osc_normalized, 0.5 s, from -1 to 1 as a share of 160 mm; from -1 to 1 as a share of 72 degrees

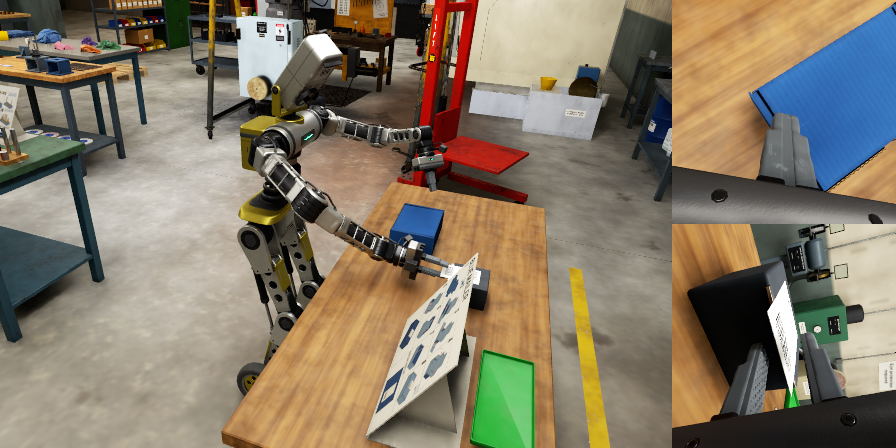R 675 -254 77, 99 1 -11, 11 0 99, 30. L 555 163 160, 37 -35 -86, -69 -72 -1, 0. Base. Camera 769 -1560 887, -29 84 -47, 94 35 4

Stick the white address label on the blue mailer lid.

[0.000, 0.004, 0.002, 0.001, -0.003, 0.000, 1.00, 0.000, 0.000, 0.000, 0.000, 0.000, 0.000, 1.00, 0.000, 0.000, 0.000]
